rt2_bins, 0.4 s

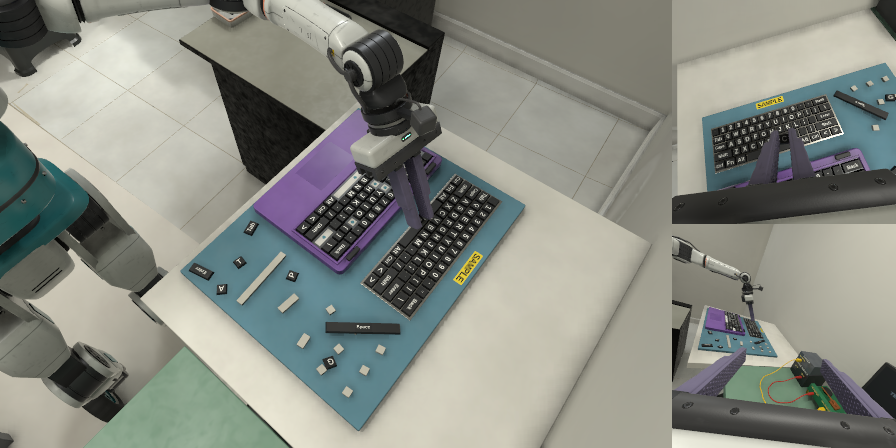R 432 -206 1117, 54 82 -19, 83 -48 29, 128. L 606 454 940, 47 -8 -88, -19 -98 -1, 16. Base. Camera 747 79 1559, -33 39 -86, 79 62 -2

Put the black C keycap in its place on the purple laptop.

0 128 128 128 128 128 128 0 63 164 122 128 128 145 227 128 128 128
